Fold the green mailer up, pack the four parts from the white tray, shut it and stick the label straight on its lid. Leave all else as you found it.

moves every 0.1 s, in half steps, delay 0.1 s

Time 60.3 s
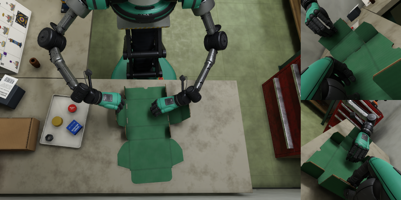C571 R470745332508600500600492504000t515536623i520547624m505549624r488549622l472550609e396713394 L518768332474596488595527514023t515473625i521434625m504435625r487434622l473431609e591734412

R544498503
R530500501500502502500
R516502500500502500500
hold
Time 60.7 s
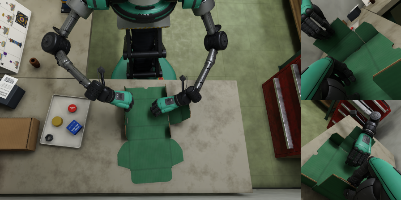C571 R479743332500600500600500504000t515536623i520547624m505549624r488549622l472550610e401712388 L519768332474596488595528514023t515473625i521434625m504435625r487434622l473431609e591734412

hold
Lt501507501
Rt502522492i499487494m500496498r501494497l501497499
Rt501508498i500495498m500499499r500498499l500499500
Rt500499500i499500500m500501500r500501500l500501500
Rt500499500i499501500r500502500l500502500
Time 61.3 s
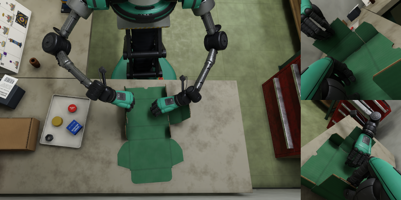C571 R480743332500600500600500504000t515535623i521548625m505549624r487549622l472551610e401712388 L519768332474596488595527514023t515473625i521434625m504435625r487434622l473431609e591734412

R500504498500500500500t500499499i500503500m500502500r500502500l500502500
Rt500499499i500505501m500503500r500503500l500502500 Lt501507500
Rt500496500i500508500m500508500r501507500l500506499
Rt500490501i500514500m500513501r501513500l499515499
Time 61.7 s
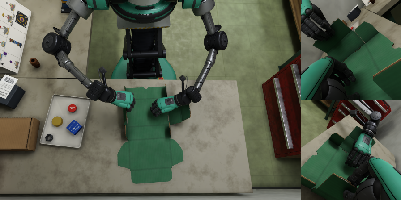C571 R480744332500600500600500504004t515532623i520550625m505551624r487552622l472554610e401712388 L519768332474596488595527514023t515473624i521434625m504435625r487434622l473431609e591734412

Rt500490501i500512500m500512501r500510499l500513500 Lt501506501
Rt500491501i501509500r500508499l500509500 Lt501506502
Rr499505499
Rr500503500
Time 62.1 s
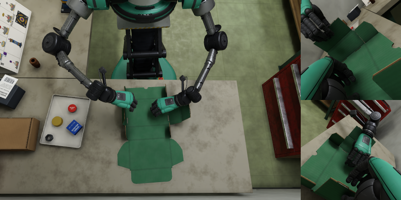C571 R480744332500600500600500504028t515521624i521564625m505564625r488563622l472567610e401712388 L519769332474596488595528514023t515473624i521434625m504435625r487434622l473431609e591734412

Rt500501500m499501500 Lt501505502
R492498497500502496500
R482496496499502490500t501503500
R468494495496504479500t501504500
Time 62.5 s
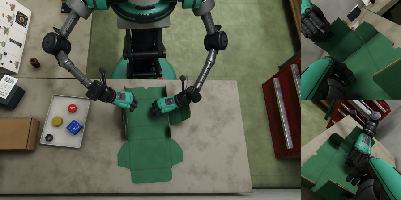C571 R479743332501600500600499504031t515519624i521565625m504566625r488566622l472568609e401713389 L519768332474596488595528514022t515472625i521434625m504435625r487434622l473431609e591734412

R459490491493504473500t501504500 Lt501506501
R451484491493506471500t500504500
R452476493493504473500
R462464498496502481500t499501500 L502506500
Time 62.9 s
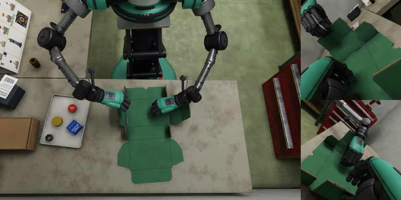C571 R472741331518598495598482501028t516523624i521565625m504566625r488566622l472568609e393713397 L519768332474596488595527514022t515472625i521434625m504435625r487434622l473431609e591734412

R479456506497502492500 L502496500500500498500
R506460521494500501500 L506472501498500496500
R528474539489498509500t500502500 L508442501497502494500t501504500
R538498556482498514500t500503500 L510420499495502493500t500497499
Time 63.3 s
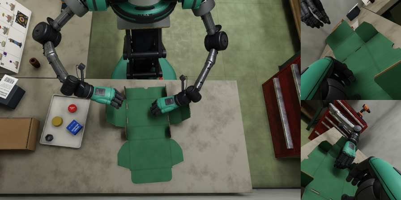C571 R468733332526596491597474501026t515524624i521565625m504566625r488566622l472568609e388711401 L519767332476596488596526514027t516476625i521434625m504435625r487434622l473431609e592733412

R533522564478500518500t500503500e473482529 L513414491495502491500t499495499
R523540563474500517500t500502500 L519430472497504488500
R514550560472500517500 L524452448502504484500
R510552557472498515500 L528478427504504482500
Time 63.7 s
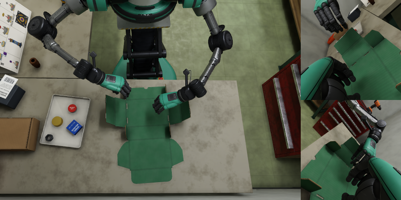C571 R474736344514596476599486504023t515527624i521565625m504566625r488566622l472568609e383708407 L522750329482597485597520511023t515473625i521434625m504435625r487434622l473431609e594727407

R506548553474498515500 L532492413506504483500
R505538543481500512500 L530498409508504483500
R503522528487500507500 L529498415508504485500
R500510514494498503500 L523500436505504487500
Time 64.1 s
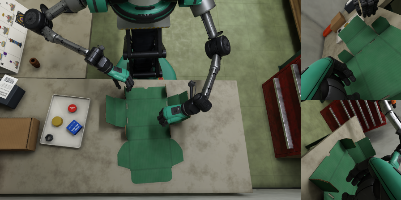C571 R475746354504591459600498506023t515528624i521565625m504566625r488566622l472568609e379705414 L529747312494599490599507508023t515472625i521434625m504435625r487434622l473431609e585717392

R500504504 L514500459501502490500
R502500500500500500500 L508500479
R502500500
L500500500500500500500
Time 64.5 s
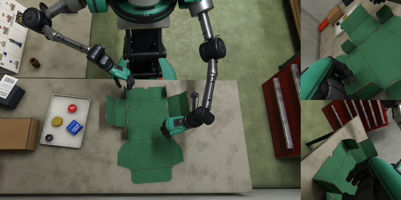C571 R475747356503590456600500507023t515528624i521565625m504566625r488566622l472568609e378705415 L532747303500600493600500507023t515472625i521434625m504435625r487434622l473431609e577709384

hold
hold
hold
hold
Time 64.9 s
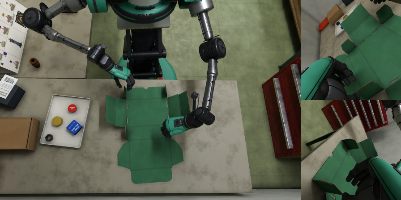C571 R476747356503590456600500507023t515528624i521565625m504566625r488566622l472568609e378705415 L532747303500600493600500507023t515472625i521434625m504435625r487434622l473431609e576709384

R500498502
hold
hold
hold
R498516502 L500516500
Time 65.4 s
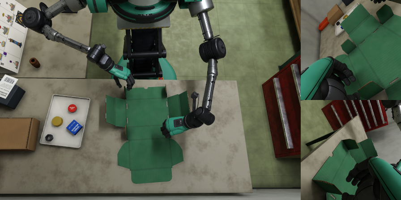C571 R476747356503590456600500507023t515528624i521565625m504566625r488566622l472568609e378705416 L532747303500600493600500507023t515472625i521434625m504435625r487434622l473431609e576709384

R496534502 L500534502
R494548503 L500548502
R496550504 L500550500
R498542502 L500542502
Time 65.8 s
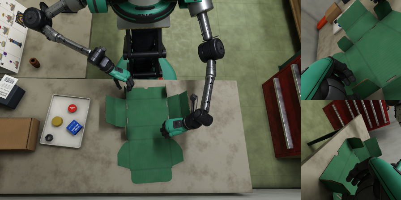C571 R475755357503590456600500507023t515528624i521565625m504566625r488566622l472568609e378706417 L532755303500600493600500507023t515472625i521434625m504435625r487434622l473431609e576711384

R500528500 L502528502
R500512500 L502512500
R500504500 L500504500
hold
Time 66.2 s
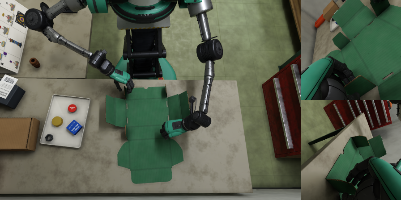C571 R475760357503590456600500507023t515528624i521565625m504566625r488566622l472568609e378708418 L533760303500600493600500507023t515472625i521434625m504435625r487434622l473431609e575713385

hold
Rt500503500i500499501m500498501r500497500l500497500 Lt500497500i500503500m500503500r500504500l500503500
Rt500505500i500497501m500496501r500495500l500495500 Lt500495500i500505500m500505500r500506500l500505500
Rt500505500i500496500m500495500l500494500 Lt500495500m500505500r500506499
Rt500505500i500494500m500494500r500495500l500494500 Lt500495500i500505500m500505500r500506499l500505500
